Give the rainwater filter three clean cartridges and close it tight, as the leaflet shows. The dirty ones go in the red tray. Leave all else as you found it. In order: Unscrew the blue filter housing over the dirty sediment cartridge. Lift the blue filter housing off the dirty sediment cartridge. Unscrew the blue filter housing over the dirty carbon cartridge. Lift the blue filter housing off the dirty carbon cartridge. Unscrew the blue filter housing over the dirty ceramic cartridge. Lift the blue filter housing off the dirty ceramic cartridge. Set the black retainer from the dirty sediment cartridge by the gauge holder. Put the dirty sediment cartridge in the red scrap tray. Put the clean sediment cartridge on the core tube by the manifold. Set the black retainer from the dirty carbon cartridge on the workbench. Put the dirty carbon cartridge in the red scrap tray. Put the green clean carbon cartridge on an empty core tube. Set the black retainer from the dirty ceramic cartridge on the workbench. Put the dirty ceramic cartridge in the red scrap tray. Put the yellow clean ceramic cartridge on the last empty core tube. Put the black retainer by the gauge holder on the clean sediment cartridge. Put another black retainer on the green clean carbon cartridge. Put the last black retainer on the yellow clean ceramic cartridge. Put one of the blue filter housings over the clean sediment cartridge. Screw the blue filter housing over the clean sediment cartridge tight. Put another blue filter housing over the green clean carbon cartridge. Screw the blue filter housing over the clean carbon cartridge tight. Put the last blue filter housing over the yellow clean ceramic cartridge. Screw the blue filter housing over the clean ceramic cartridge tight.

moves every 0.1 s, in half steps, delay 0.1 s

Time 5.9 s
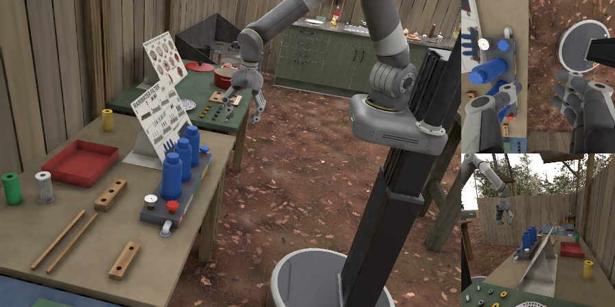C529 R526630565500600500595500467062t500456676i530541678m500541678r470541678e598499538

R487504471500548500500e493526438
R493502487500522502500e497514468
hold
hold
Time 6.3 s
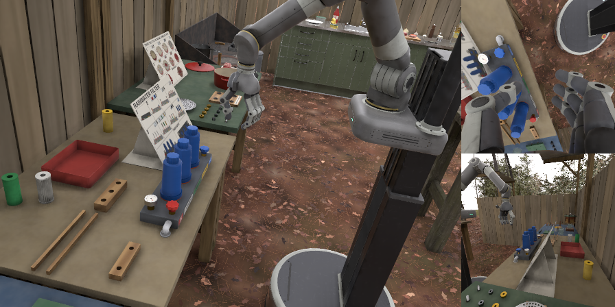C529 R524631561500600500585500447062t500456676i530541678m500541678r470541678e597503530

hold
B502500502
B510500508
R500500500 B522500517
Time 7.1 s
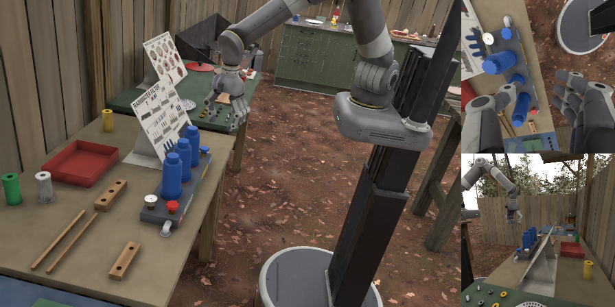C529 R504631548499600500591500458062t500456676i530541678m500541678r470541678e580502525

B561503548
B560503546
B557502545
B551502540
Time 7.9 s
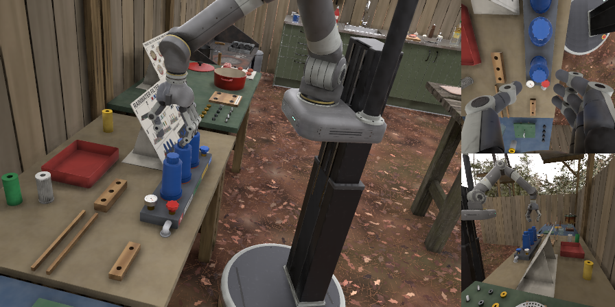C529 R469631514500600500598500480062t500456676i530541678m500541678r470541678e549503509

R504498504
hold
hold
hold
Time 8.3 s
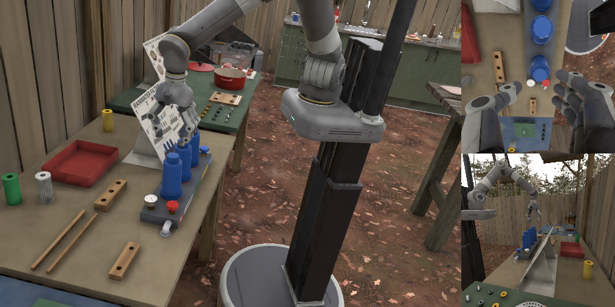C529 R470631514500600500598500480062t500456676i530541678m500541678r470541678e549503509

hold
hold
R502500498
R502500498500498500500e505504490
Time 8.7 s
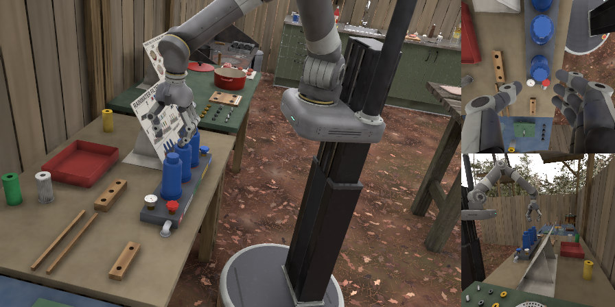C529 R470631514500600500598500480062t500456676i530541678m500541678r470541678e549503509

R502500498
hold
hold
hold
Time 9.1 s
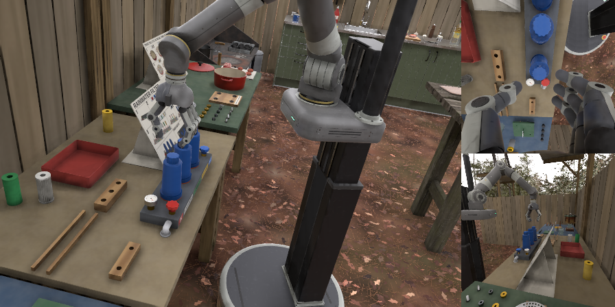C529 R470631513500600500598500481062t500456676i530541678m500541678r470541678e550503508

hold
R502520502t500503500i500497500m500497500r500497500e495514484
R502542504t500506499e489530467
R500556504t500503500e486542457
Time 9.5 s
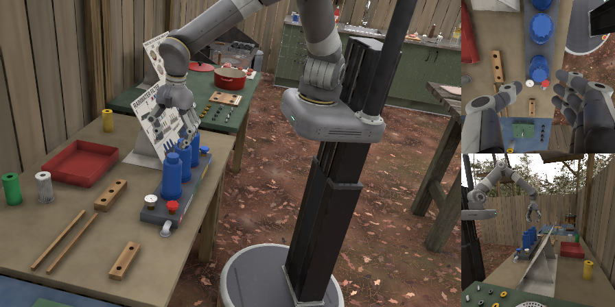C529 R471636514500600500598500481059t500458676i530540678m500540678r470540678e548506504

R500560504t500508498i500496499m500496499r500496499e481542464
R502558504t500500501i500499500m500499500r500499500
R502552502t500499500
R500530502t500497501
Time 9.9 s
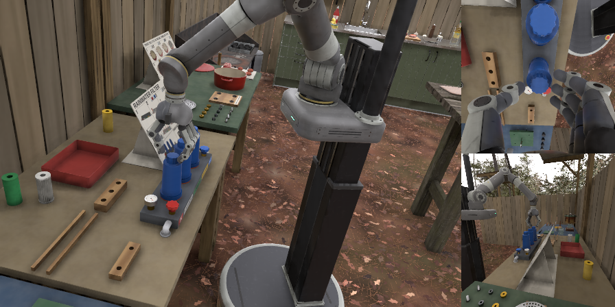C529 R471649514500600500598500481053t500461676i530538678m500538678r470538678e544515498

Ri500501500m500501500r500501500
R502498500
hold
Rt500504500i500496500m500496500r500496500
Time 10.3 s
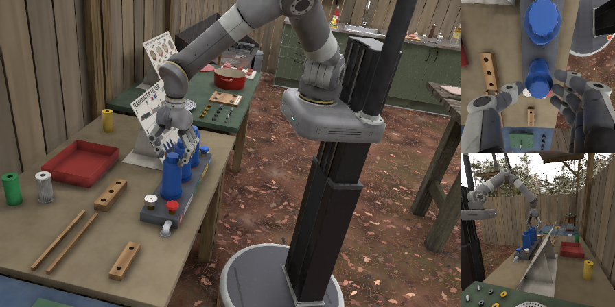C529 R471650515500600500598500481056t500459676i530539678m500539678r470539678e543515498

Rt500512500i500488500m500488500r500488500
Rt500512500
Rt500512500i500488500m500488500r500488500
Rt500501500i500501500m500499500r500501500
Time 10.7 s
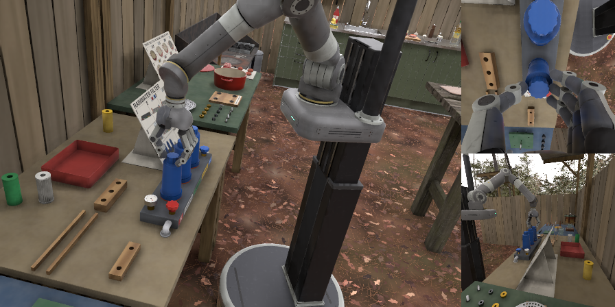C529 R471650514500600500598500481038t500469676i530527678m500531679r470527678e543515498

Rt500508497i500498499m500495498r500498499
Rt500517493i500495497m500489496r500495497
Rt500524490i500489496m500485495r500489496
R500500500500494500500
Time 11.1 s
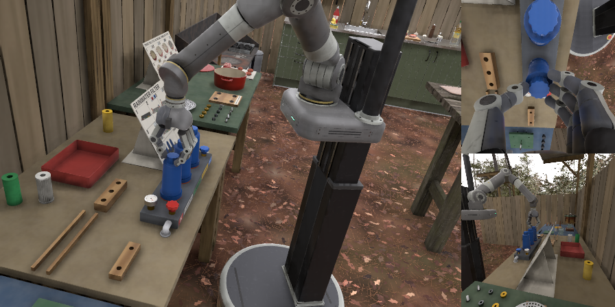C529 R471650515500600500598500481036t500473675i530522676m500532678r470522676e543515498

R502498500500456500500t500523491i500492498m500481495r500492498
R504498498500416500500t500522492m500479495
R504498498500398500500i500496500r500496500
R504498500500394500500t500522492m500478495
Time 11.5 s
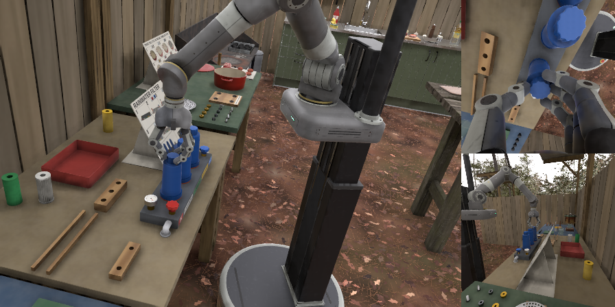C529 R470650514500600500594500533035t500474674i530515674m500533678r470515674e540512504

R506498499500394500500i500498500m500477494r500498500
R506498501500396500500
R506498503498396500500t500522491
R506498503498394500500
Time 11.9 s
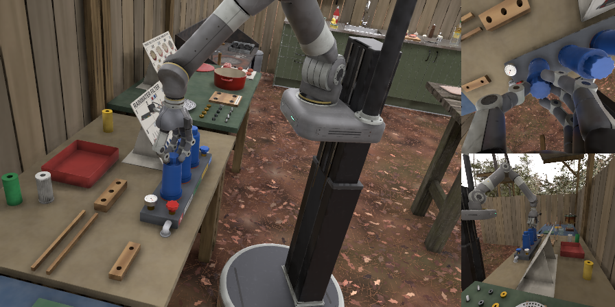C529 R471650513500600500541500591035t500474675i530513674m500533678r470513674e537507514

R504498504500394500500
R505498506500396500500
R503498508498396500500
R503498508498396500500
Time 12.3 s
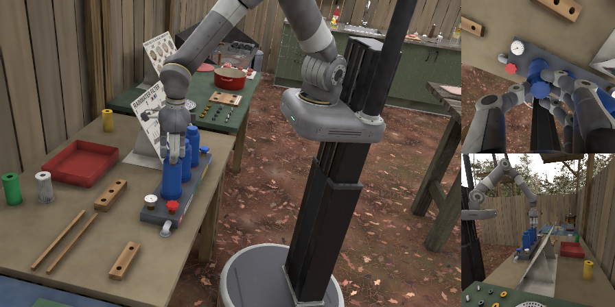C529 R472650513500600500453500588035t500474675i530513674m500533678r470513674e534504523

R501498508500396500500
R501498508500396500500
R499498508498394500500
R497498508498394498500
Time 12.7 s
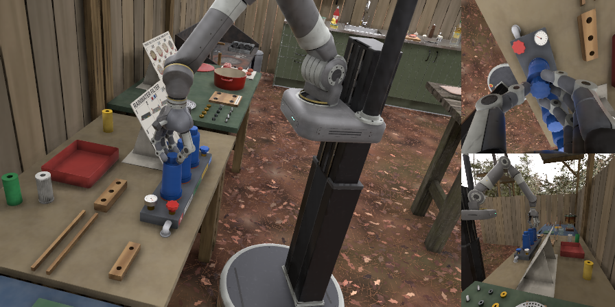C529 R472650514499600500407499537035t500474675i530513674m500533678r470513674e531503531

R497498506500396498500
R495498507500396500500t500523492i500499500m500476494r500499500
R494498505500396500500
R494498505500396500500
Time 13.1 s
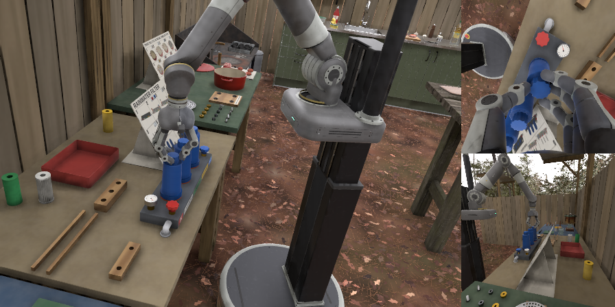C529 R473649515499600500409500458035t500475675i530513674m500533679r470513674e529503540

R494500501500394498500t500523491m500474493r500498500
R494500499500394498500
R494500499500396500500
R494500497500396500500
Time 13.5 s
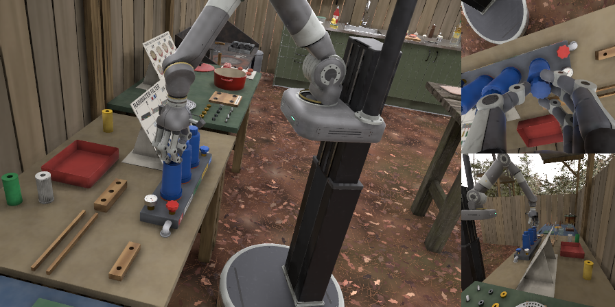C529 R472649515500600500477500403035t500475675i530512674m500533679r470512674e526504548

R496500496502394500500
R495500494502394500500
R497500494500396500500
R499500494500396500500
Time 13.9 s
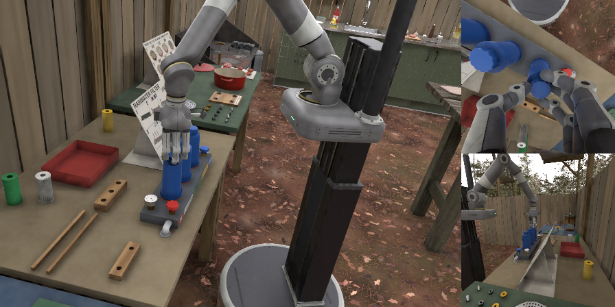C529 R471649515500600500546500411035t500475675i530512674m500533679r470512674e522506556

R499500494502396500500
R501500494502394500500
R503500494500394500500
R503500494500402500500
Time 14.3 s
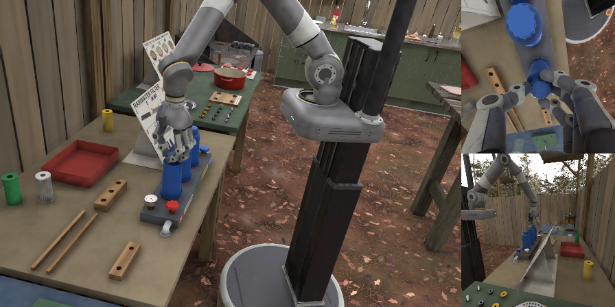C529 R470649515500600500596500472035t500475675i530512674m500533679r470512674e520509563

R506500495500440500500
hold
hold
hold
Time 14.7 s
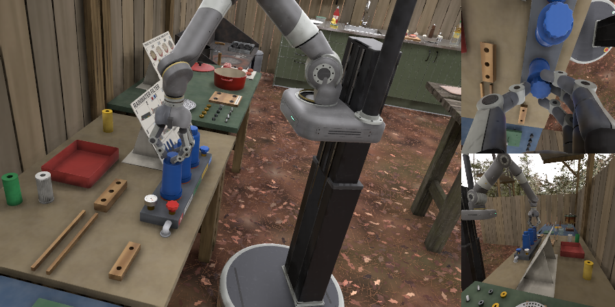C529 R470649514500600500600500497036t500474675i530512674m500533679r470512674e519510565

Rt500511496m500486497
Rt500499500m500499500
Rt500499500i500502500m500501500r500502500
R506500499500506500500t500498500i500503500m500503500r500504500
R504500500500544500500t500498499i500505500m500505500r500505500
R502502500500584500500t500494500i500514502m500508500r500514502
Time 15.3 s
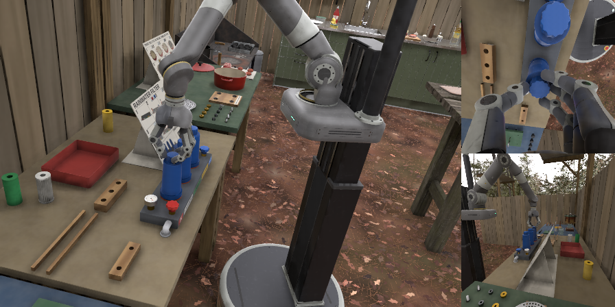C529 R471649514500600500596500474043t500470676i530516674m500537679r470515674e519509564

R502500502500600500500t500487499i500520503m500510499r500521503
R502500502500602500500t500486500i500519503m500505499r500520503
R502500502500604500500t500492500i500513502m500500499r500514502
R502498502500604500500t500498500i500507501m500496500r500507501
